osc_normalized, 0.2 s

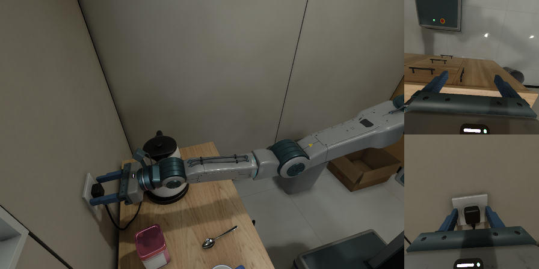R 1037 -299 229, 99 -11 -12, -11 -99 0, 64. L 450 379 152, 0 0 -100, 0 100 0, 110. Camera 835 126 701, -18 -76 -63, -96 26 -4

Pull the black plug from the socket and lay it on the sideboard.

[-0.002, -0.002, 0.002, 0.000, 0.000, 0.000, 0.56, 0.000, 0.000, 0.000, 0.000, 0.000, 0.000, -1.00]
